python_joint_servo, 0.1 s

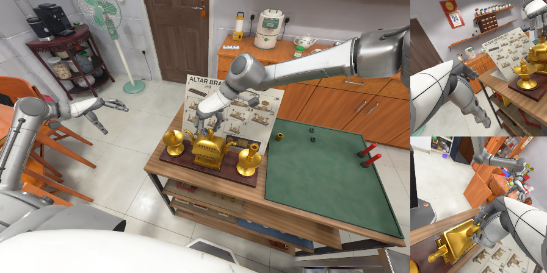R joints 103 28 -111 86 -24 42 96, 502 127 213, 1 -1 -100, -52 85 -1, 19, tips 15 31 134, 26 68 136, 6 65 135, -11 47 60. L joints -14 48 34 115 93 -68 -20, 466 524 177, 25 -38 -89, -88 30 -38, 104, tips 9 10 133, 25 -112 135, 6 -113 135, -11 -113 131. Torso joints 800. Base. Camera 128 26 653, 60 19 -78, 30 -95 0
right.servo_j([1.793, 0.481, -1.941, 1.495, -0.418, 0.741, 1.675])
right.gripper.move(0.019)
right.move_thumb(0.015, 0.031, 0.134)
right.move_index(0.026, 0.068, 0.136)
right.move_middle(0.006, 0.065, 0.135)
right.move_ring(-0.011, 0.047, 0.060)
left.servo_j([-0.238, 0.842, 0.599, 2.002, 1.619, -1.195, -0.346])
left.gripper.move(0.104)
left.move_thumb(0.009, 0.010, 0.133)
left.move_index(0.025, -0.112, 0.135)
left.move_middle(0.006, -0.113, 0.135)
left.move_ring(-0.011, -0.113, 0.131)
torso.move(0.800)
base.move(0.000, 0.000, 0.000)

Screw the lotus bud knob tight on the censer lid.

right.servo_j([1.911, 0.535, -2.087, 1.722, -0.396, 0.293, 2.095])
right.gripper.move(0.005)
right.move_thumb(0.014, 0.044, 0.130)
right.move_index(0.024, 0.058, 0.133)
right.move_middle(0.006, 0.061, 0.132)
left.servo_j([-0.238, 0.843, 0.600, 2.000, 1.620, -1.195, -0.348])
